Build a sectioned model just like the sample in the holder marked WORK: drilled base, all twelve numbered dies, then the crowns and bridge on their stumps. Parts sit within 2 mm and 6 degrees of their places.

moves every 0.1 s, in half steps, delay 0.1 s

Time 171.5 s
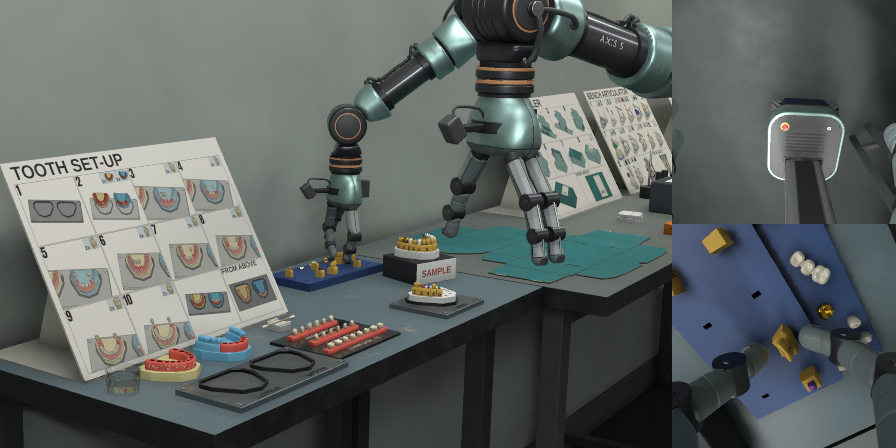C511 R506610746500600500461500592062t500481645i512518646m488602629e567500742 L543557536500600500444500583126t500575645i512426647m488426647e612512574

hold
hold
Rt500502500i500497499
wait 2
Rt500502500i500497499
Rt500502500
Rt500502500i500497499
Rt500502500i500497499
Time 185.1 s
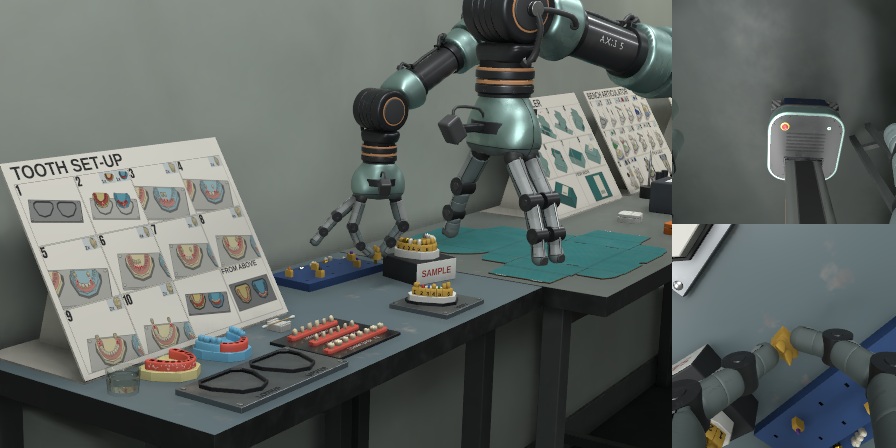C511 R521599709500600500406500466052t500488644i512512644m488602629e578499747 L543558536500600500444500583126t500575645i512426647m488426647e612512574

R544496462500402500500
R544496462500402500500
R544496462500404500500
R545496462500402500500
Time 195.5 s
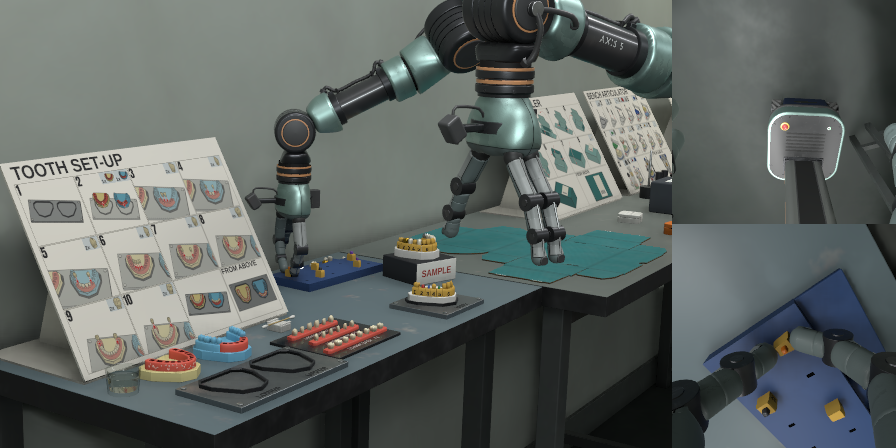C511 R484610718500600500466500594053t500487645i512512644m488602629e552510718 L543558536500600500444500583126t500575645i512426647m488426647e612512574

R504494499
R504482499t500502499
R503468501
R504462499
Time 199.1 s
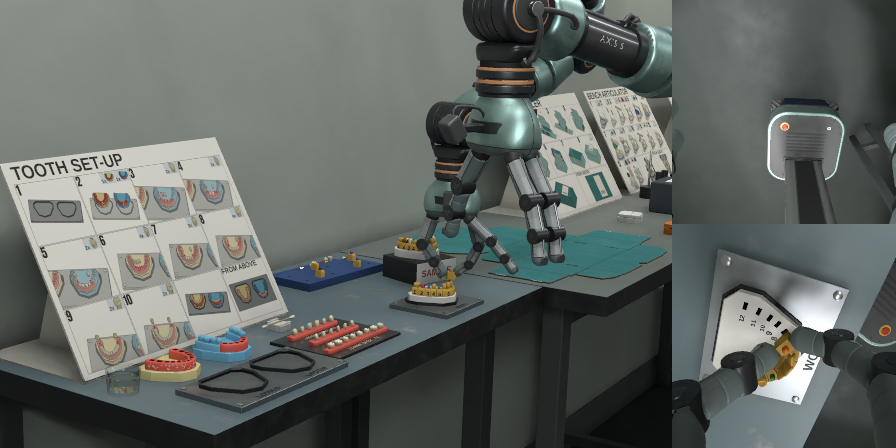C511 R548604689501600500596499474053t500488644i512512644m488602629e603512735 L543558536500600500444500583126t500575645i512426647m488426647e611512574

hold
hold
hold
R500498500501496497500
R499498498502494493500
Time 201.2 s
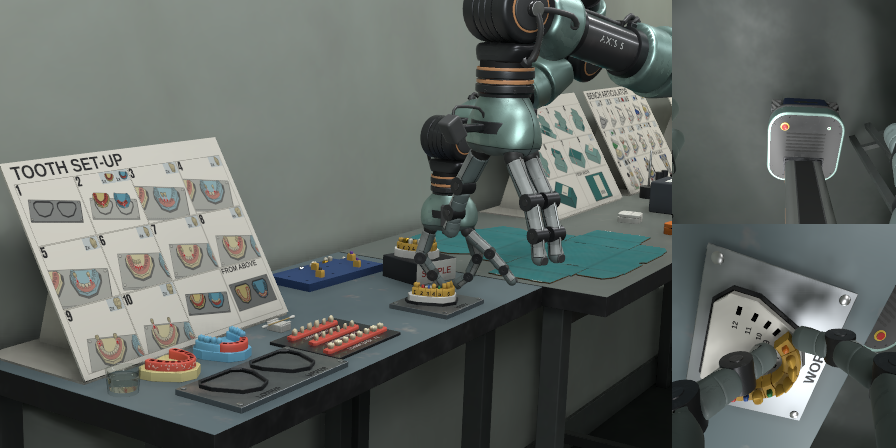C511 R548608688504600501597497476054t500486644i512513644m488602629e602514731 L543558536500600500444500583126t500575645i512426647m488426647e611512574

Rt500499500i500501500
Rt500498500i500503501
hold
Rt500498500i500502501
Rt500498501
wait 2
R502482499t500499500
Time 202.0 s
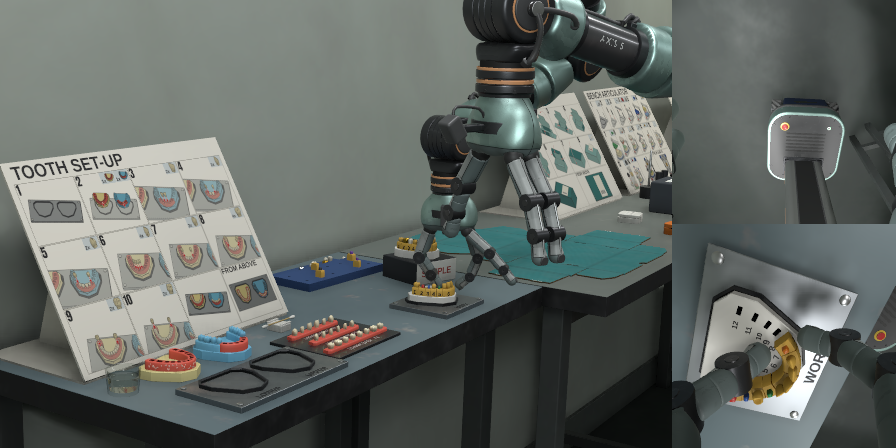C511 R548608688504600501597497476060t500483645i512517645m488602629e602514731 L543558536500600500444500583126t500575645i512426647m488426647e611512574

R503466501t500499500
R500456504500508500500
R497454510500520500500t500499500
R488460519500544500500
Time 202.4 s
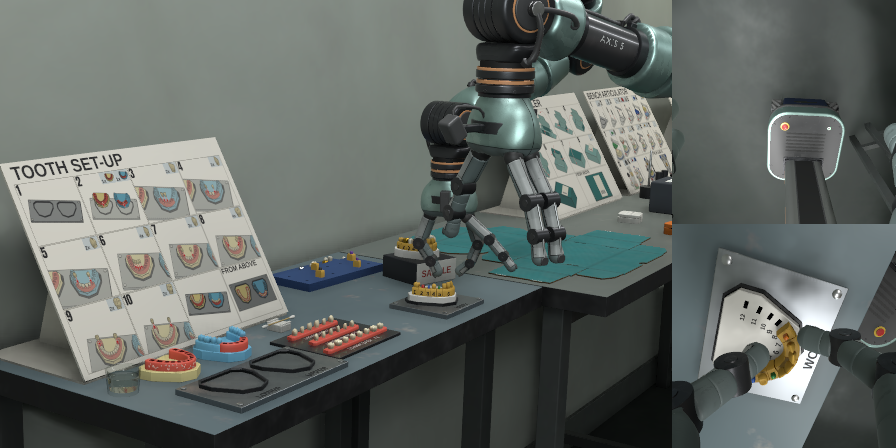C511 R547600689503600501595497469061t500482645i512517645m488602629e600510738 L543558536500600500444500583126t500575645i512426647m488426647e611512574

R483470530498568501500
R478480538498586501500
R475488541500594500500
R473494542500598500500
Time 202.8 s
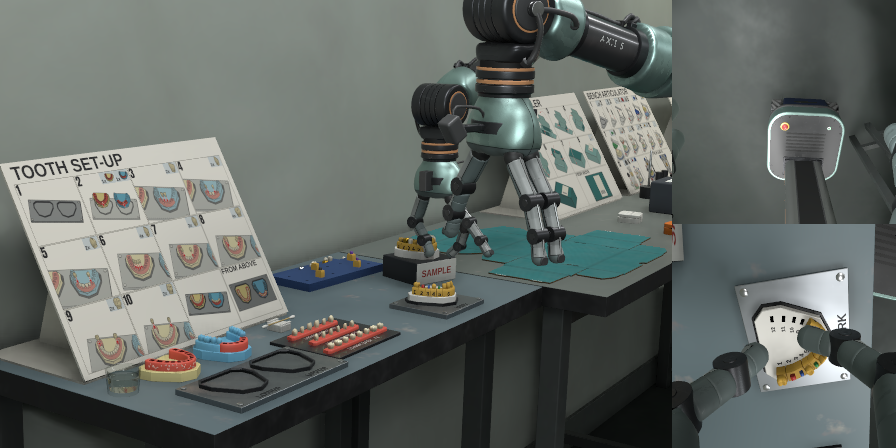C511 R542595696503600498563497423061t500481645i512517645m488602629e590500748 L543558536500600500444500583126t500575645i512426647m488426647e611512574

R474496544501600502500
R473498542501600502500
R474500544501600502500
R475500541500600500500
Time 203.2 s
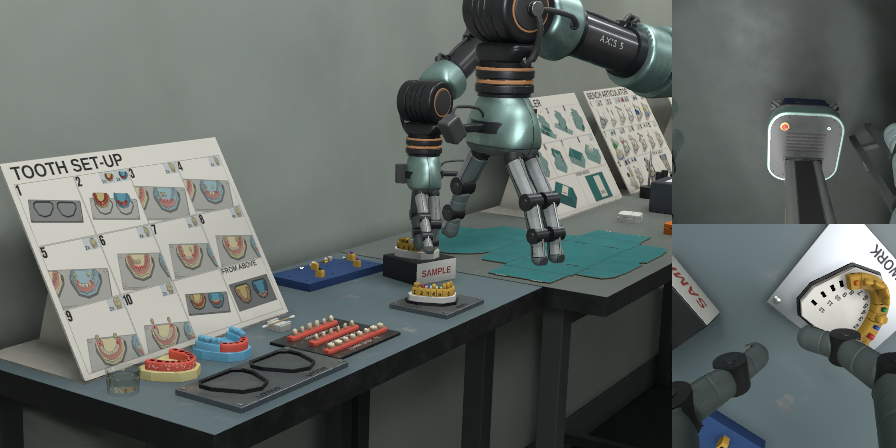C511 R536595706501600498496498400061t500481645i512517645m488602629e582491753 L543558536500600500444500583126t500575645i512426647m488426647e612512574

R476498543500600500500
R475498541500598500500
R473500542503596501500
R473500542502598499500
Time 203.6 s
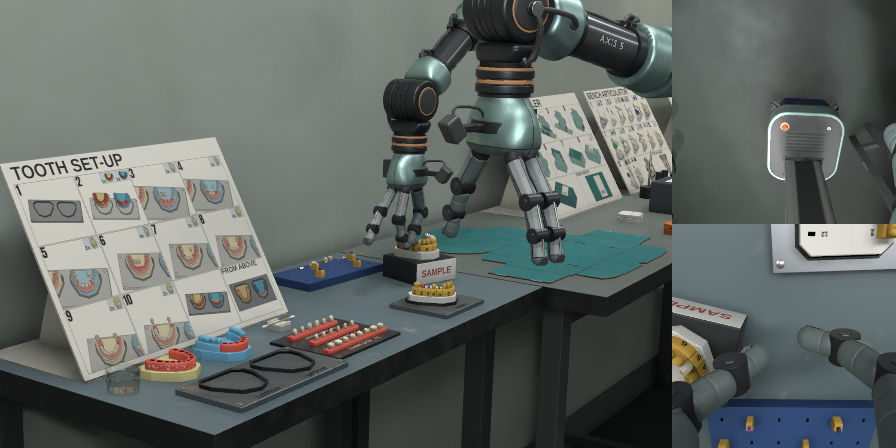C511 R530596715499600498431498428061t500481645i512517645m488602629e576485755 L543558536500600500444500583126t500575645i512426647m488426647e612512574

R473498542500600500500
R474498544500600500500
R476500543500600500500
R475500541500598500500
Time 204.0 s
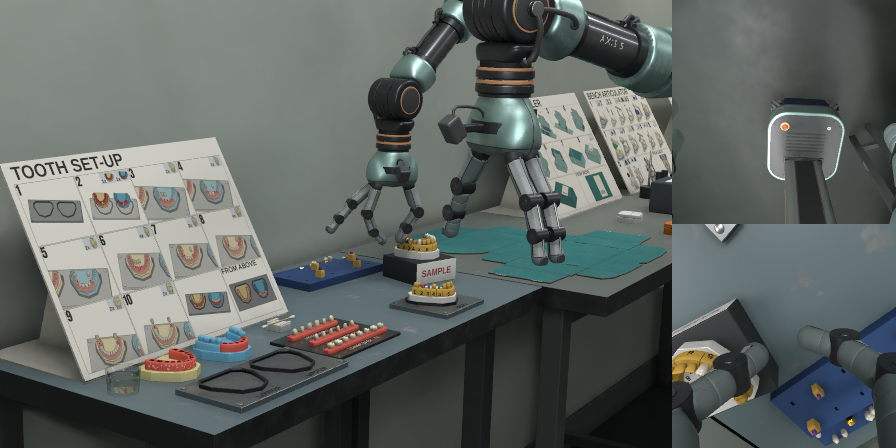C511 R524596724499600499400499492061t500481645i512517645m488602629e571481756 L543558536500600500444500583126t500575645i512426647m488426647e612512574

R472498540502598499500
R473500542502598499500
R475506541500598500500
R477512541500594500500
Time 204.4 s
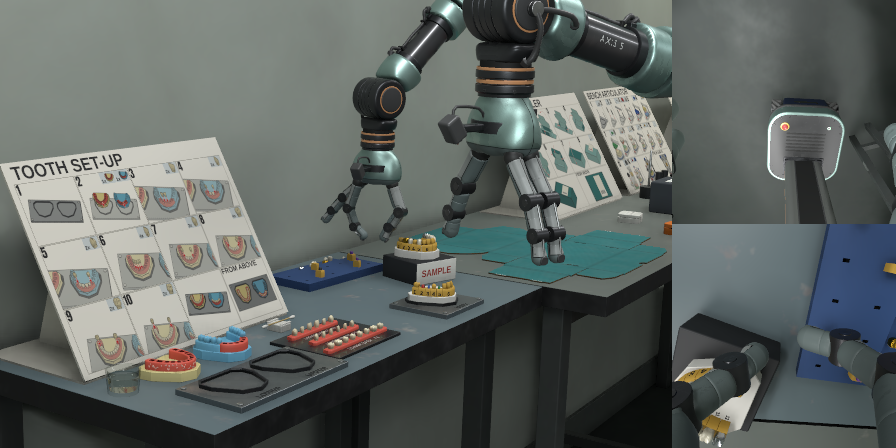C511 R518597733500600500420500560061t500481645i512517645m488602629e569481755 L543558536500600500444500583126t500575645i512426647m488426647e612512574

R478520538500586500500
R483526528501566502500
R491528516501544502500
R498518507500520500500
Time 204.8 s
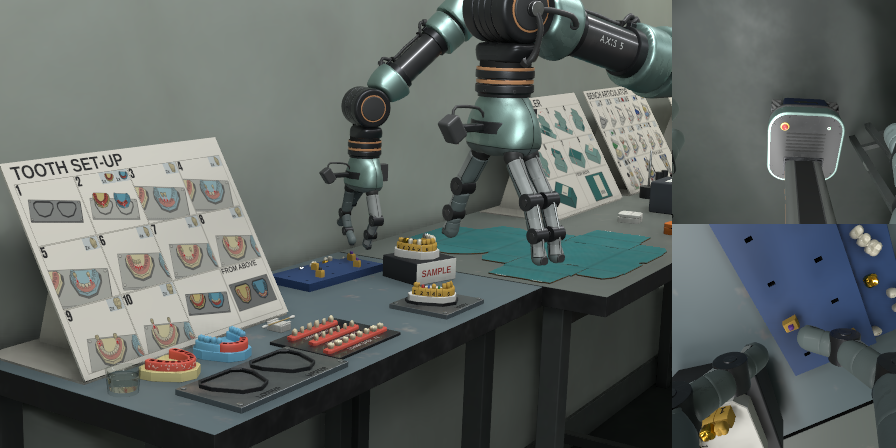C511 R514603739500600500459500591061t500481645i512517645m488602629e571490751 L543557536500600500444500583126t500575645i512426647m488426647e612512574

R501504502500506500500
hold
hold
R503510501
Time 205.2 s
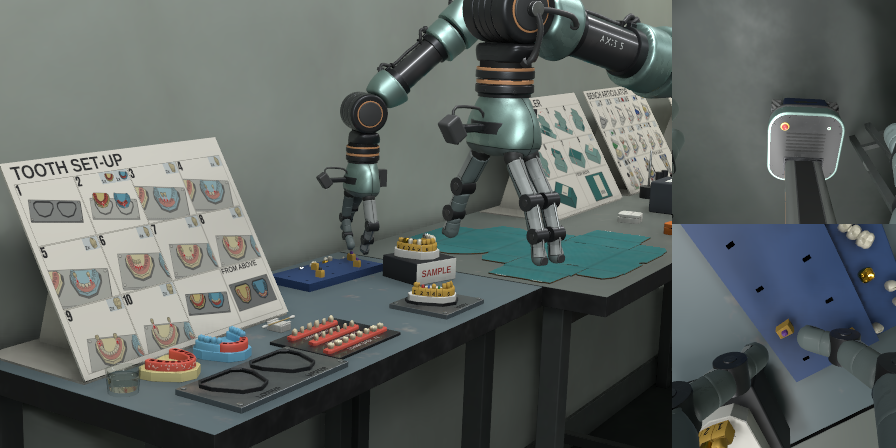C511 R513603740500600500462500592061t500481645i512517645m488602629e571491750 L543558536500600500444500583126t500575645i512426647m488426647e612512574

R503520501
R504522499
R504518499
R502514499
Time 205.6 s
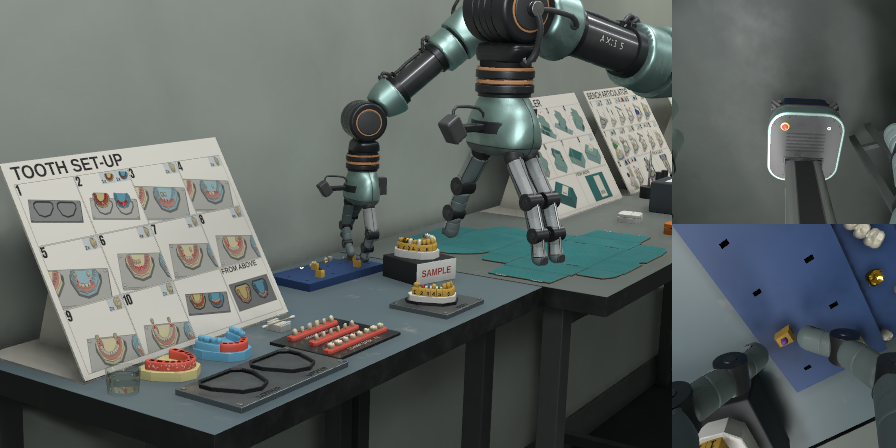C511 R513608740500600500462500592061t500481645i512517645m488602629e572496747 L543558536500600500444500583126t500575645i512426647m488426647e612512574

R502508499
R502504499
hold
hold
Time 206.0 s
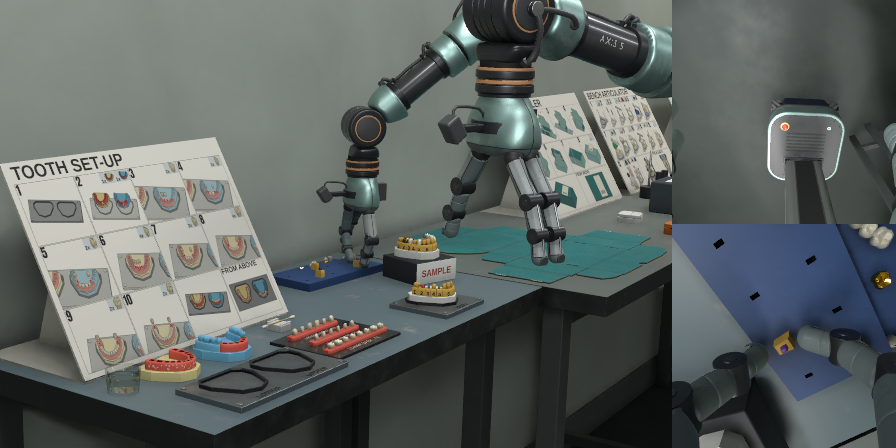C511 R513610740500600500462500592061t500481645i512517645m488602629e572498746 L543558536500600500444500583126t500575645i512426647m488426647e612512574

hold
Rt500503500i500497499
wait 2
Rt500503499i500498499
Rt500503499i500498499
Rt500503499
Rt500503499
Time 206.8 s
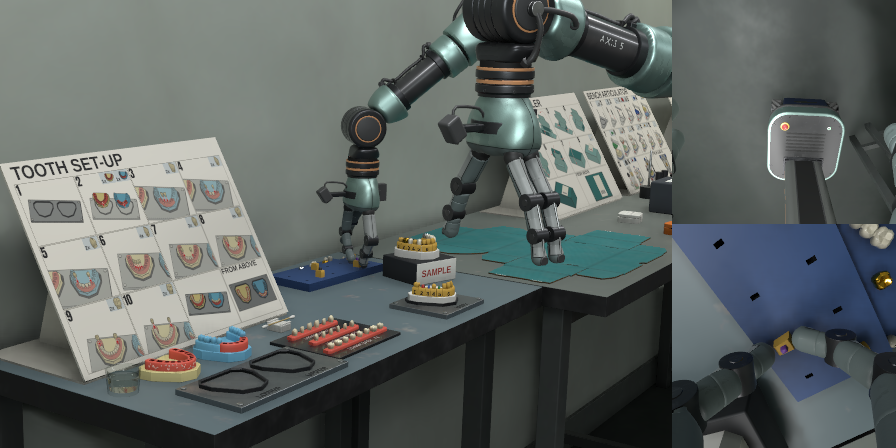C511 R513610740500600500462500592054t500486644i512513644m488602629e572498746 L543558536500600500444500583126t500575645i512426647m488426647e612512574

Rt500503499i500499500
hold
hold
R502480499t500502500
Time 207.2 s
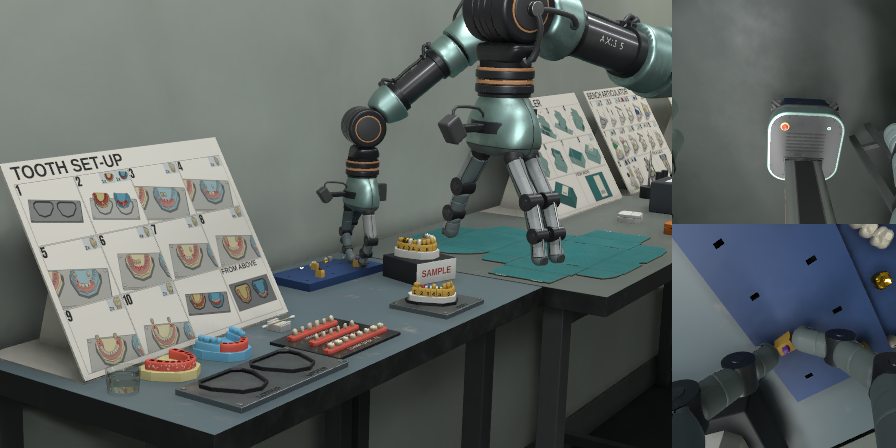C511 R513610740500600500462500592053t500488644i512513644m488602629e572498746 L543558536500600500444500583126t500575645i512426647m488426647e612512574

R502464499
R504452499501494502500i500498500
R508448493500484500500
R515454482500462500500
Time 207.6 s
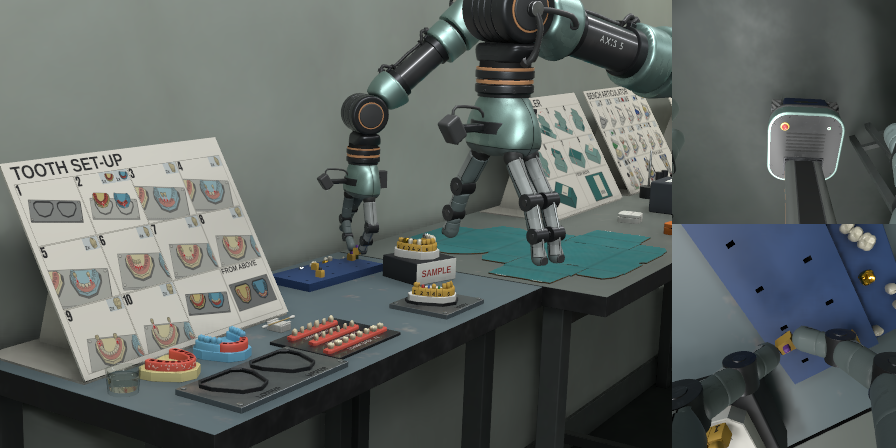C511 R514601739500600500457500590052t500489644i512513645m488602629e570488752 L543557536500600500444500583126t500575645i512426647m488426647e612512574

R520464473500438500500
R526472467500418500500
R529480463499408498500
R530486461499404498500
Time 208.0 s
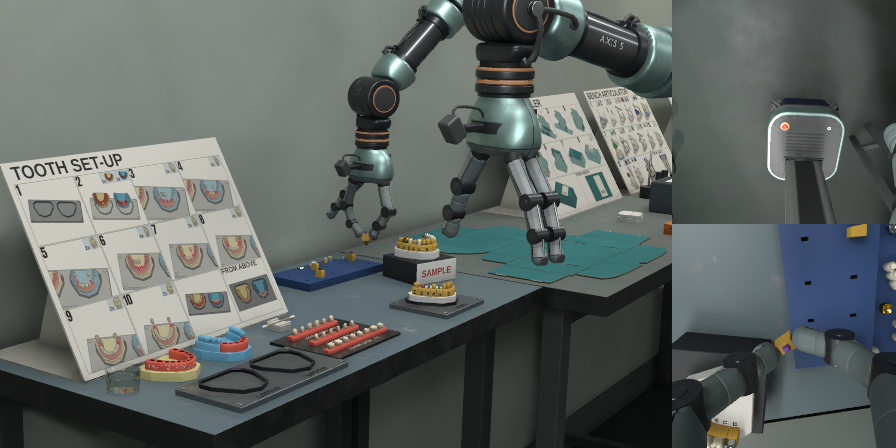C511 R518596733500600500416500554052t500489644i512513645m488602629e568479756 L543558536500600500444500583126t500575645i512426647m488426647e612512574

R528492462500406500500
R529494463500406500500
R528496462500404500500
R528496462500404500500
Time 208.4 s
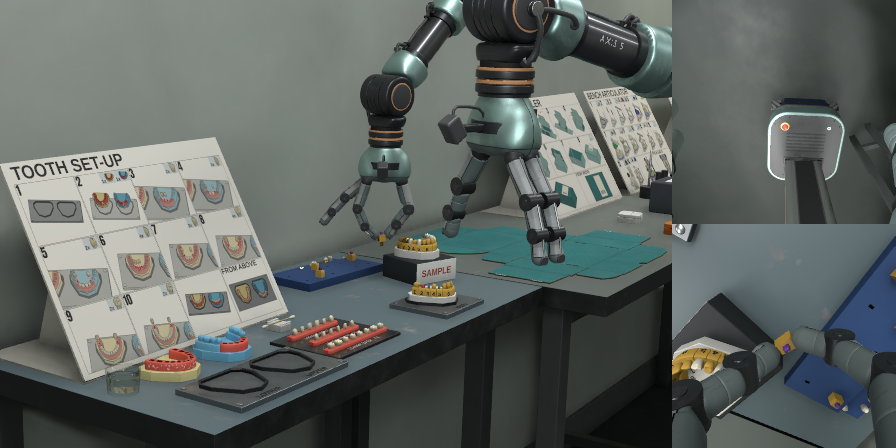C511 R524595725500600500401500487052t500489644i512513645m488602629e569479756 L543557536500600500444500583126t500575645i512426647m488426647e612512574

R530496461500404500500
R530496461500404500500
R528496462502404499500
R528496462502404499500
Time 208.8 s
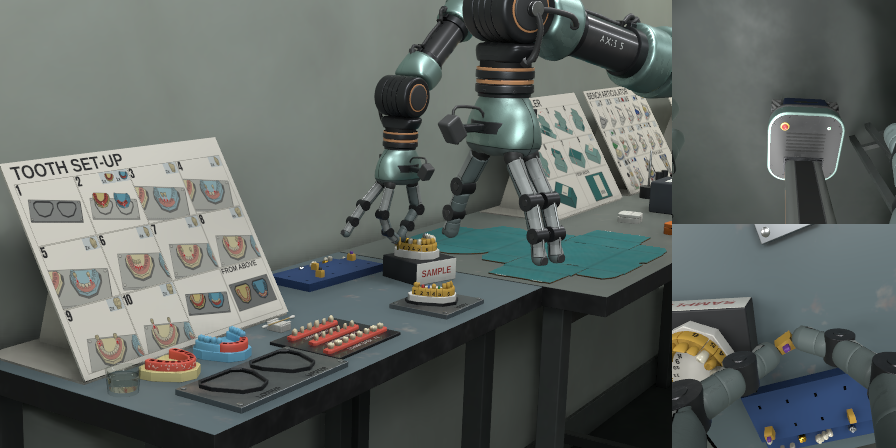C511 R529594716500600500434500425052t500489644i512513645m488602629e574482756 L543558536500600500444500583126t500575645i512426647m488426647e612512574

R528496462500406500500
R530496461499402498500
R530496461500402500500
R528496462500404500500
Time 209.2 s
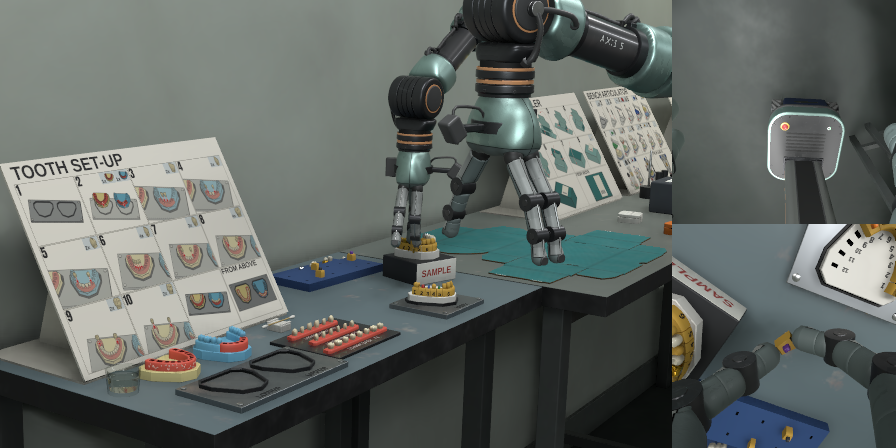C511 R535594708500600500498500400052t500489644i512513645m488602629e580488754 L543558536500600500444500583126t500575645i512426647m488426647e612512574

R529496463500406500500
R528496462500404500500
R528498462500404500500
R528502462500402500500
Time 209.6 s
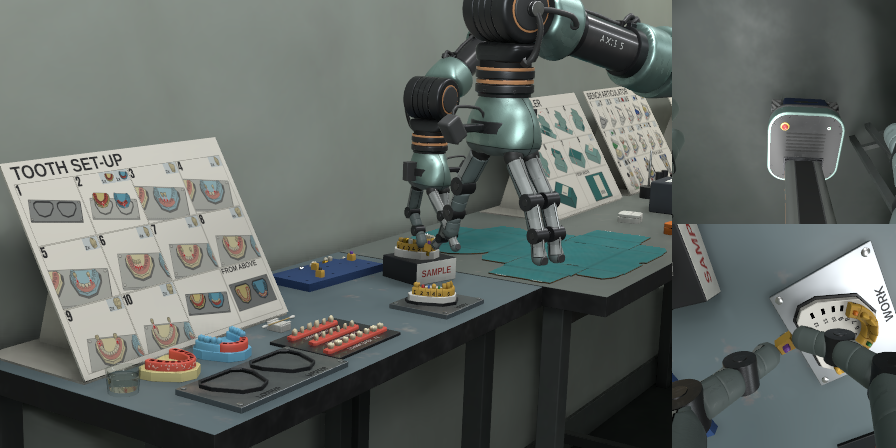C511 R541594700500600500563500423052t500489644i512513645m488602629e587495751 L543558536500600500444500583126t500575645i512426647m488426647e612512574

R528506462500404500500
R527512464500410500500
R526520467500416500500
R519528476501438502500
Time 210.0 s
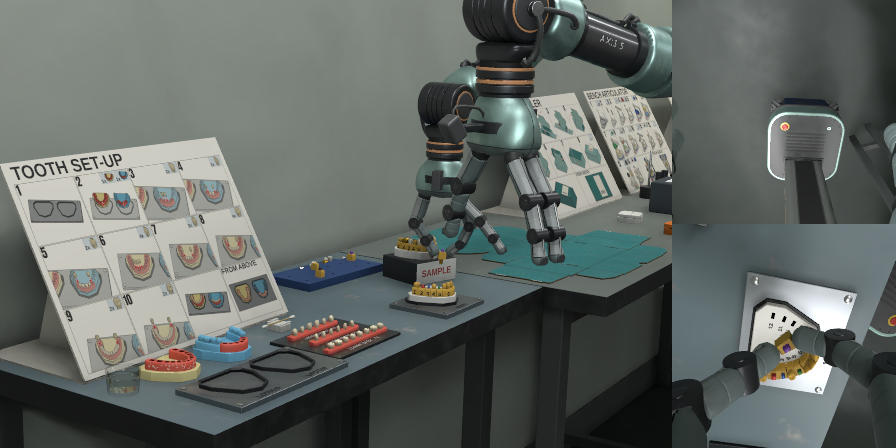C511 R546597693500600500597500478052t500489644i512513645m488602629e597504744 L543557536500600500444500583126t500575645i512426647m488426647e611512574

R515534484501458502500
R508534493500480500500
R503532497
R502520499
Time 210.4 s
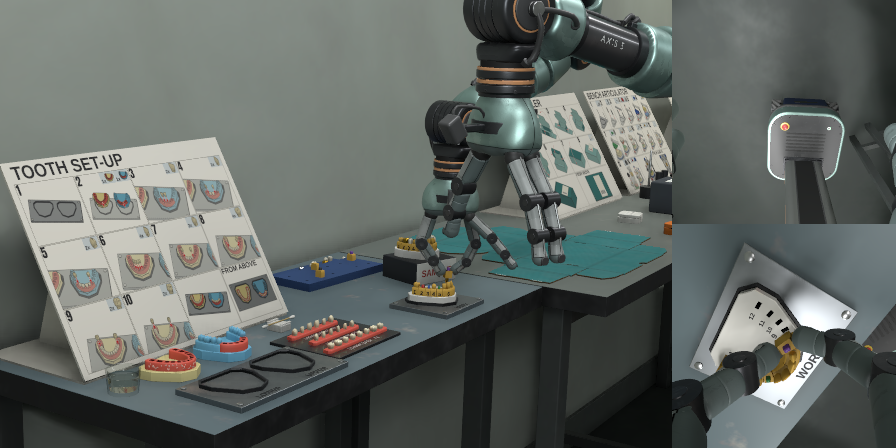C511 R547604690500600500600500497052t500489644i512513645m488602629e602510737 L543558536500600500444500583126t500575645i512426647m488426647e611512574

R502506499
hold
R503498501
R503498501502500499500
R500498500505496490500
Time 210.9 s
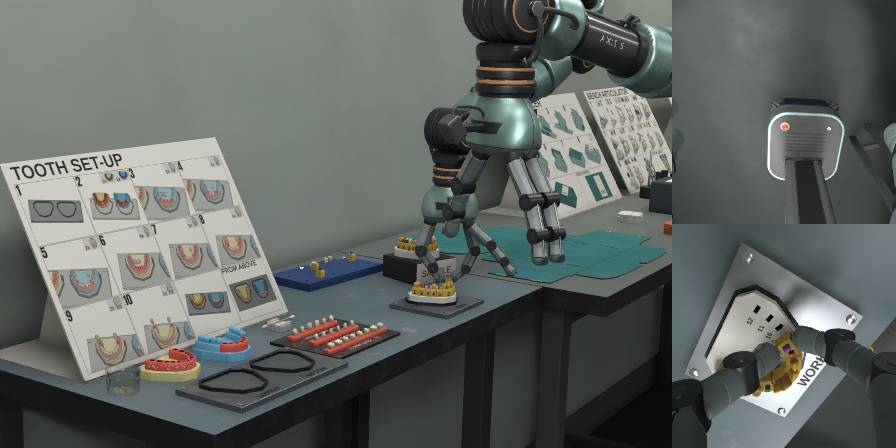C511 R547605691500600500600500497052t500489644i512513645m488602629e602511736 L543557536500600500444500583126t500575645i512426647m488426647e611512574

R499498496506492483500
R499498496503494486500
R501500497
R504502500
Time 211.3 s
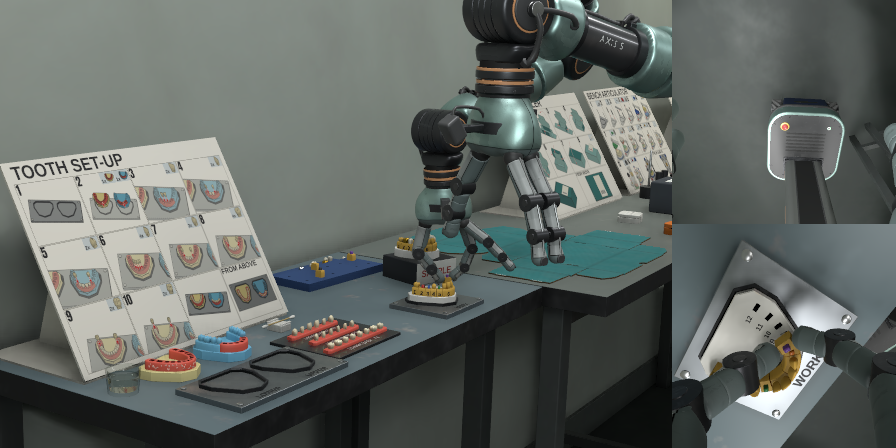C511 R547605690509600503600491500052t500489644i512513645m488602629e599514733 L543558536500600500444500583126t500575645i512426647m488426647e611512574

R504502500
R504504500
R502508499
R499508498
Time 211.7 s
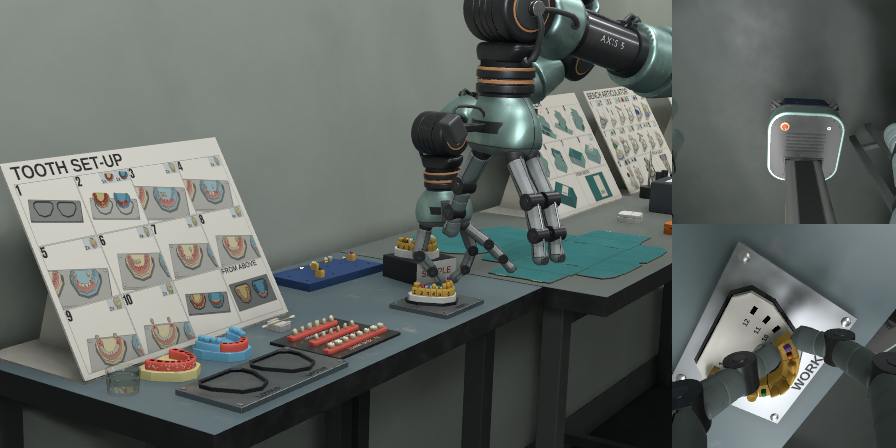C511 R547607690509600503600491500051t500489644i512512644m488602629e599514732 L543557536500600500444500583126t500575645i512426647m488426647e612512574

R500506500
R502504499
Rt500501500
hold
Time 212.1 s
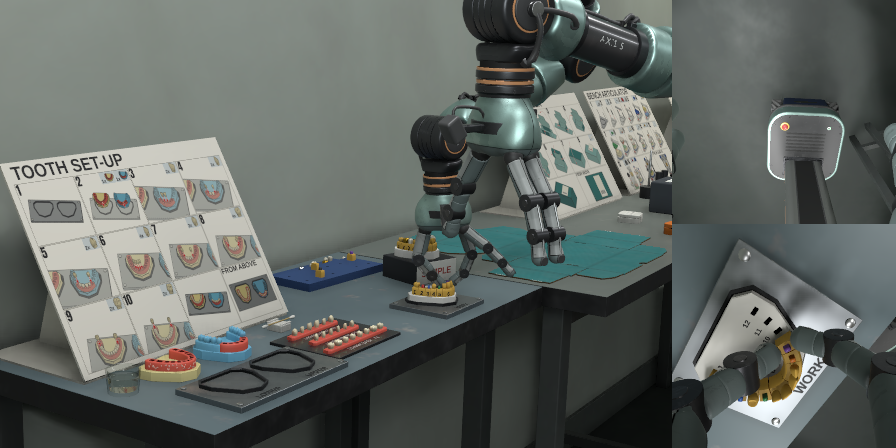C511 R547608690509600503600491500051t500489644i512512644m488602629e599515731 L543557536500600500444500583126t500575645i512426647m488426647e611512574

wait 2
Rt500499500i500501500
hold
Ri500501500
Rt500499500i500501500
hold
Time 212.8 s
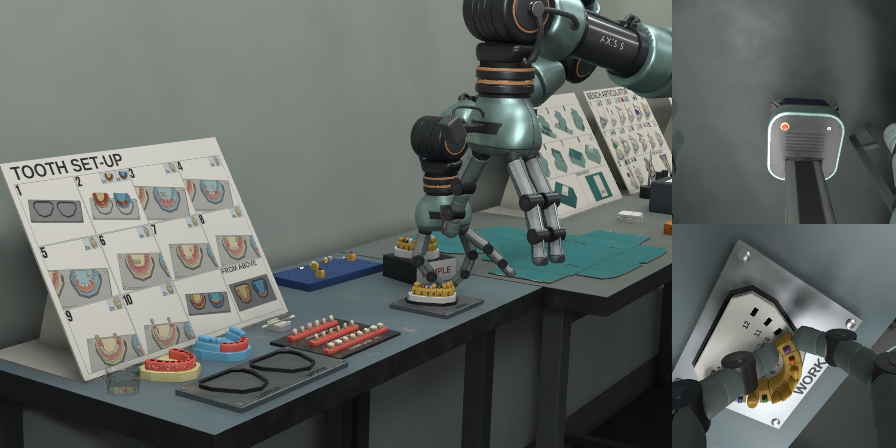C511 R547608690509600503600491500053t500488644i512514644m488602629e599515731 L543558536500600500444500583126t500575645i512426647m488426647e611512574

Rt500499499i500501500
hold
Rt500499500i500501500
Rt500497501i500503501
Ri500502501
Ri500501501
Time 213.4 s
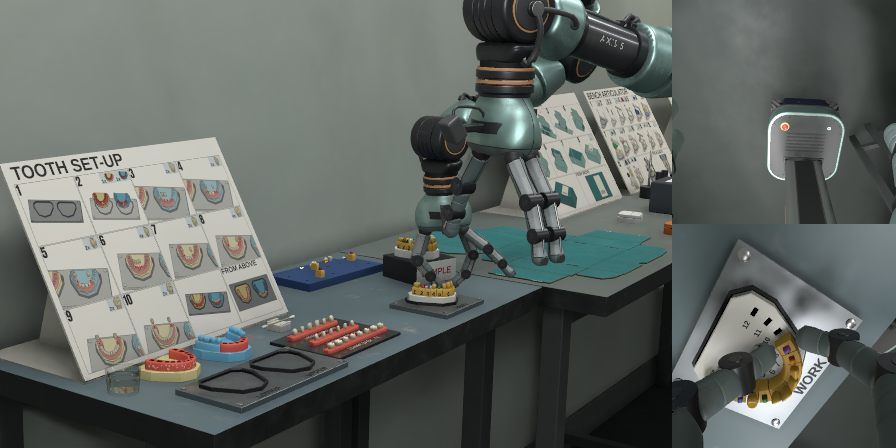C511 R547608690509600503600491500058t500485644i512517645m488602629e599515731 L543558536500600500444500583126t500575645i512426647m488426647e611512574

Rt500498500
R503496501i500500501
R503482501t500498500i500501501
R502468499t500498501
R502466499t500498501
R501474502502504499500
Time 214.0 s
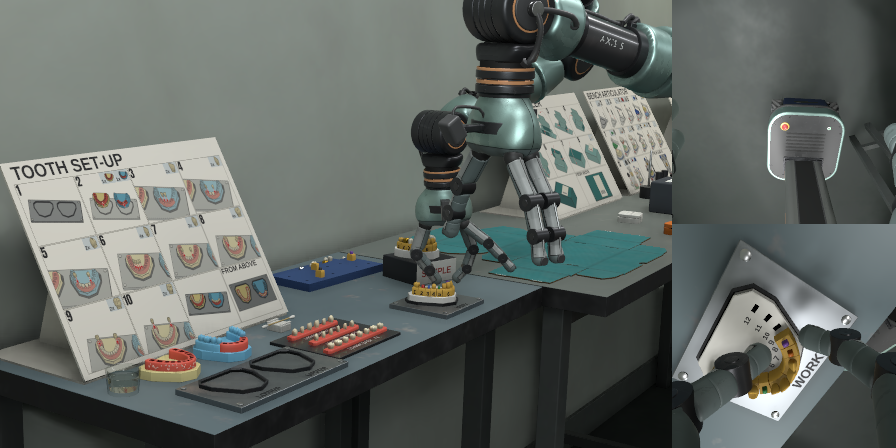C511 R547604690509600503600491500060t500482645i512518646m488602629e598513734 L543558536500600500444500583126t500575645i512426647m488426647e611512574

R494482507500518500500
R488488513500536500500
R476492522501560502500
R467494527499578503500t500499500
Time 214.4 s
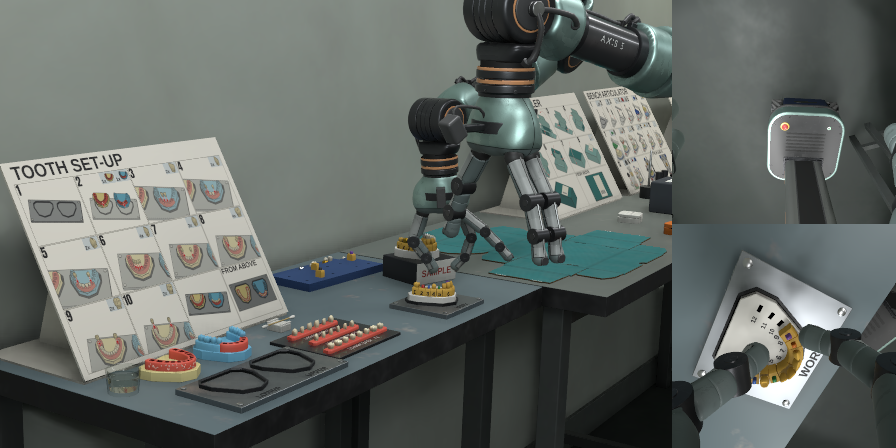C511 R545600692509600502598491482061t500482645i512518646m488602629e594509739 L543558536500600500444500583126t500575645i512426647m488426647e611512574

R463494533499590503500
R463496533501594502500
R461498534501600502500
R463500533501598502500
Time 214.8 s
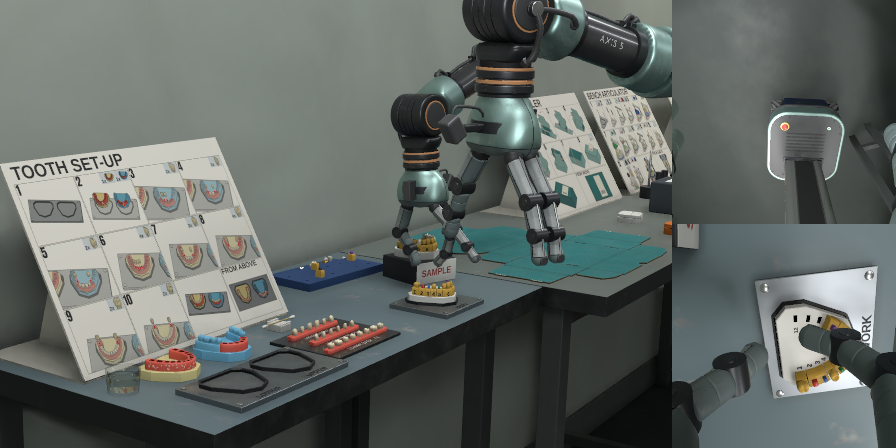C511 R536600698507600496566493425062t500481645i512518646m488602629e586502745 L543557536500600500444500583126t500575645i512426647m488426647e612512574

R465500532501596504500
R463498531503596503500
R463498531503598501500
R463498531503596501500
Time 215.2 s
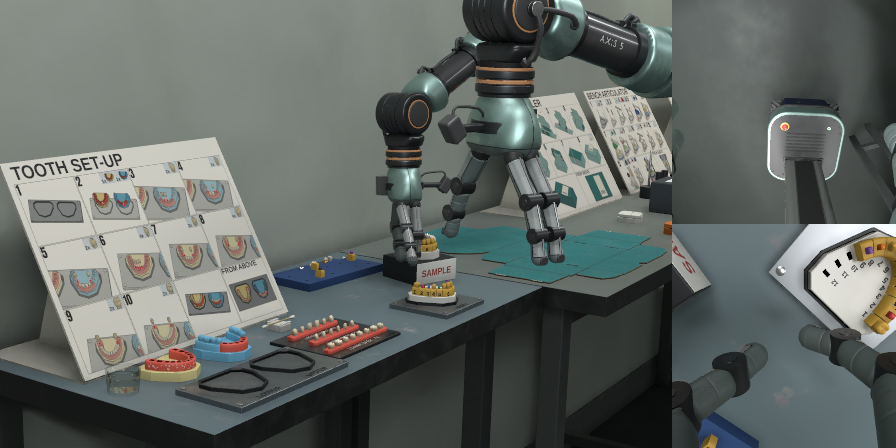C511 R528600705502600495501495400062t500481645i512518646m488602629e580498748 L543557536500600500444500583126t500575645i512426647m488426647e612512574

R463498531501598502500
R461498534503598501500
R463500533502596499500
R463500531502598499500
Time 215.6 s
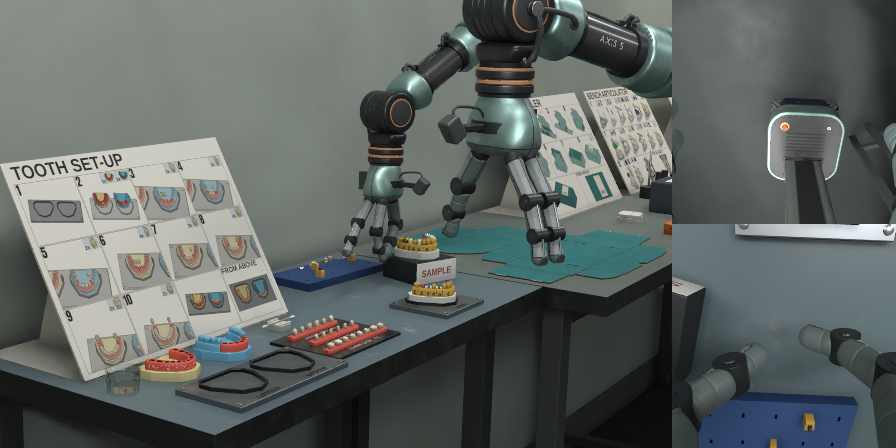C511 R519601712499600496436496424062t500481645i512518646m488602629e576496748 L543558536500600500444500583126t500575645i512426647m488426647e612512574

R463498531502596499500
R461498532502598499500
R463498531502596499500
R463498531502598499500
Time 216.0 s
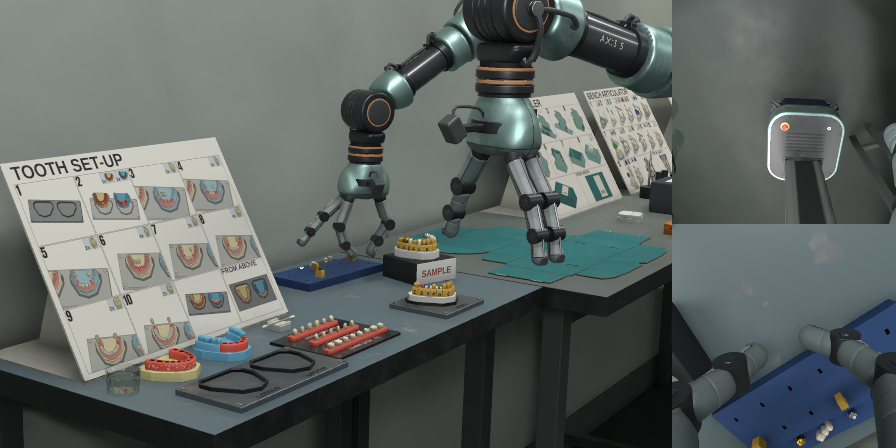C511 R511601719498600499401498484062t500481645i512518646m488602629e572497746 L543558536500600500444500583126t500575645i512426647m488426647e612512574

R461498534500598500500
R461500534500598500500
R461502532500598500500
R464502529499594498500
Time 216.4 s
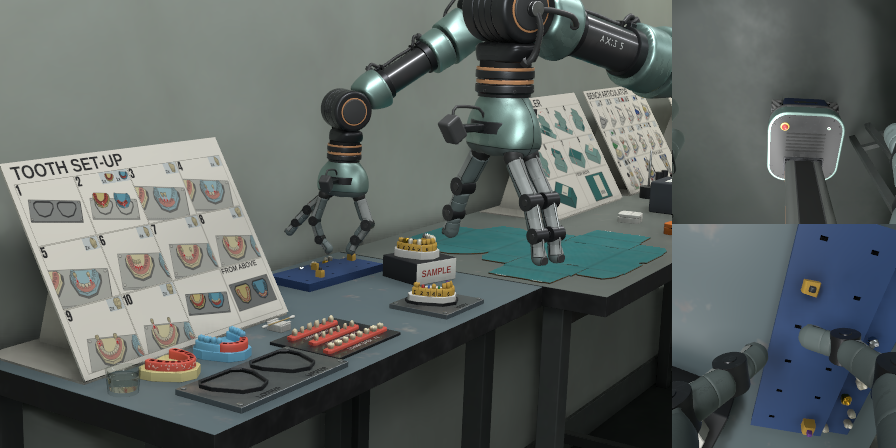C511 R502601726499600500415499553062t500481645i512518646m488602629e567499742 L543557536500600500444500583126t500575645i512426647m488426647e612512574

R467504527499584498500
R474506522500568500500
R486506514500542500500
R496502506501522502500
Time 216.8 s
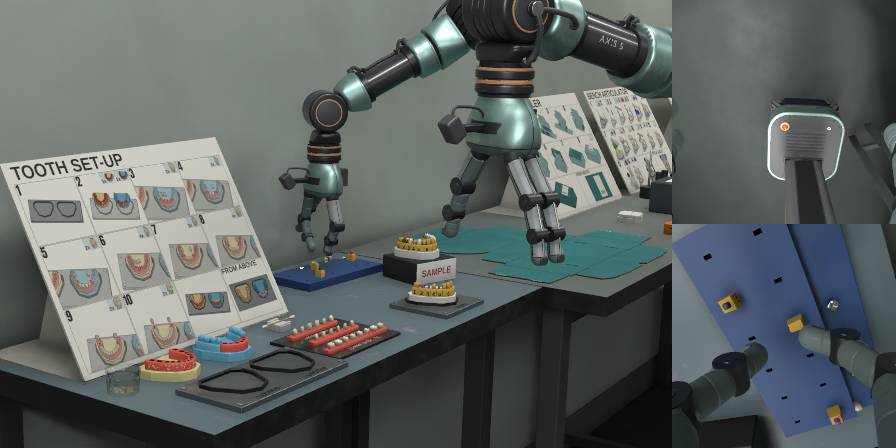C511 R495603732500600500457500590062t500481645i512518646m488602629e562502737 L543558536500600500444500583126t500575645i512426647m488426647e612512574

R503500501
hold
hold
R502496499
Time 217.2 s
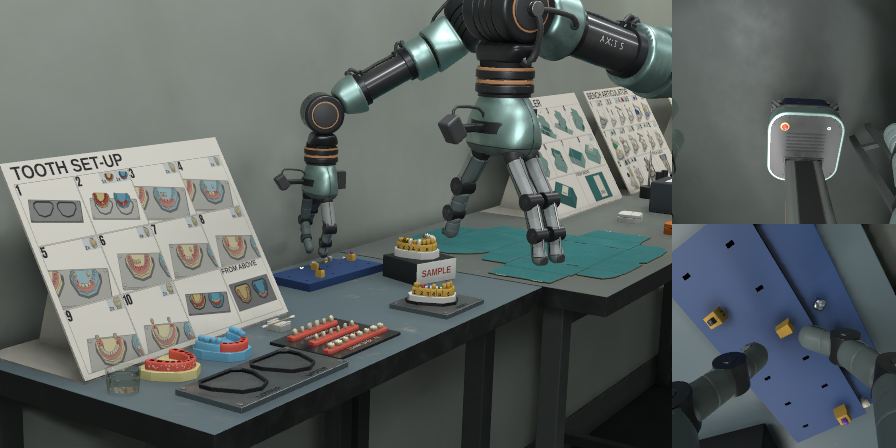C511 R495603732500600500462500592062t500481645i512518646m488602629e562502737 L543558536500600500444500583126t500575645i512426647m488426647e612512574

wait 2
R502508499
R502520499
R502524499
R503520501
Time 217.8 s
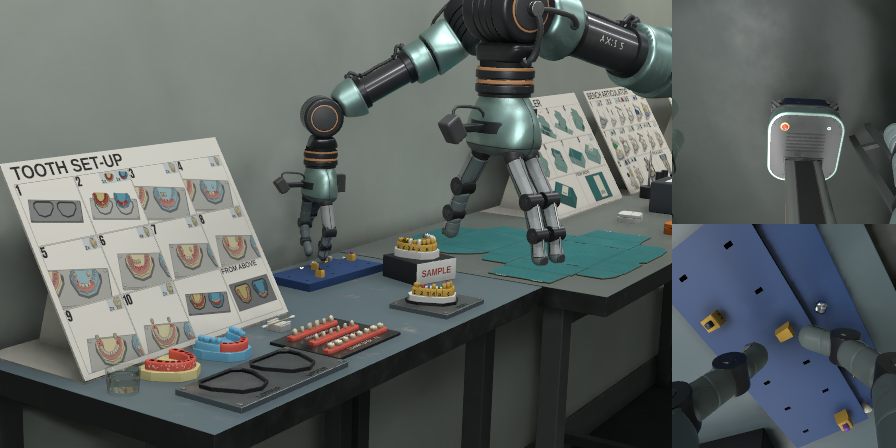C511 R495606732500600500461500592062t500481645i512518646m488602629e562505734 L543557536500600500444500583126t500575645i512426647m488426647e612512574

R504514499500500500500
R504508499
hold
hold
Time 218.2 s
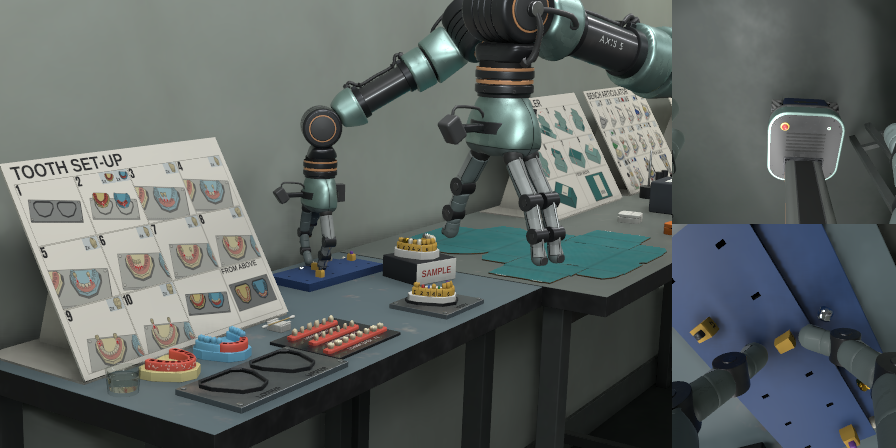C511 R495610732500600500462500592062t500481645i512518646m488602629e561506732 L543558536500600500444500583126t500575645i512426647m488426647e612512574

hold
Rt500502500i500497499
hold
Rt500503500
Rt500503499i500497499
Rt500503499i500497499
Rt500503499
Ri500497499
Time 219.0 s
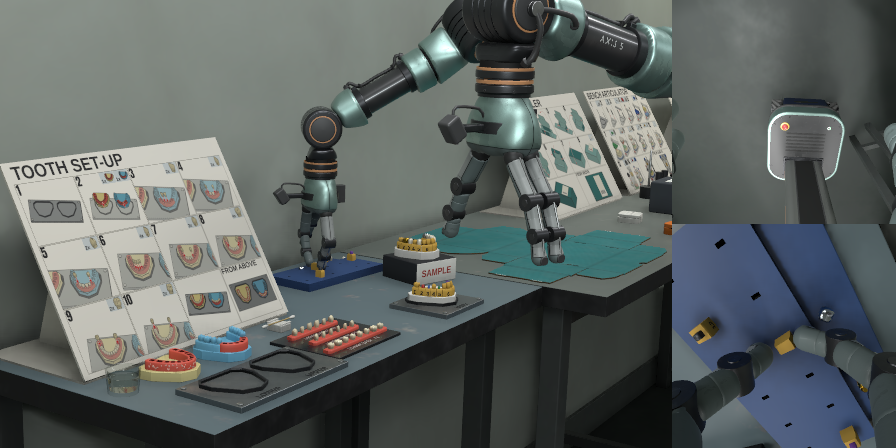C511 R495610732500600500461500592056t500485645i512513645m488602629e561506732 L543558536500600500444500583126t500575645i512426647m488426647e612512574

Rt500502500
Rt500502500i500497499
hold
Rt500503499
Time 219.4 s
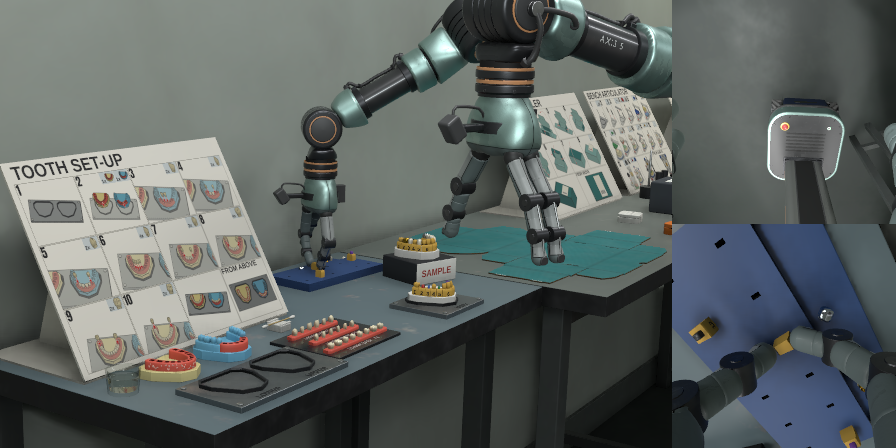C511 R495610732500600500461500592053t500487645i512512644m488602629e561506732 L543558536500600500444500583126t500575645i512426647m488426647e612512574

hold
R502494499
R502480499
R503466501
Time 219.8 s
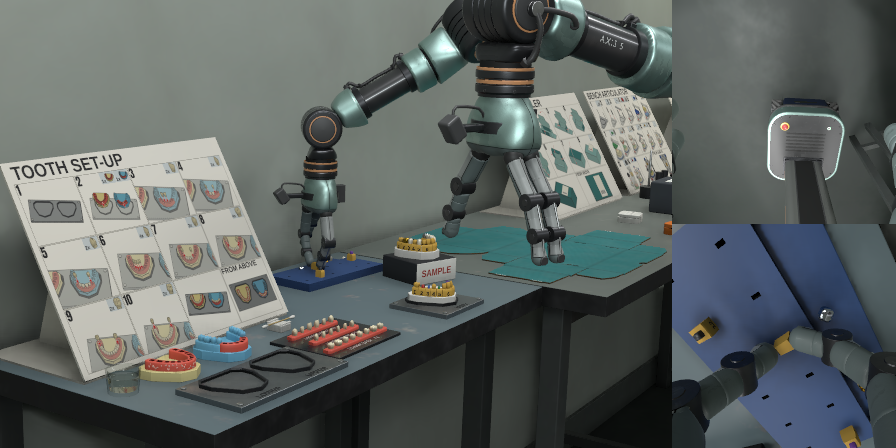C511 R495609732500600500462500592053t500487644i512512644m488602629e561505733 L543558536500600500444500583126t500575645i512426647m488426647e612512574

R503462501
R506466498500494500500
R512476491500478500500
R520482484500458500500
